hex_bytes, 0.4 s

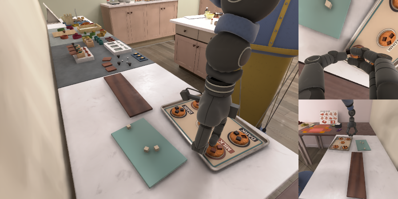R 143 377 306, 0 100 0, 60 0 80, 3, tips 0 -14 159, 15 14 161, -15 9 159. Camera 1219, -3 58 82, 100 5 0

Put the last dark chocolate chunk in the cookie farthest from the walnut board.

582BD580781380D660FFF800800800800800800800800800
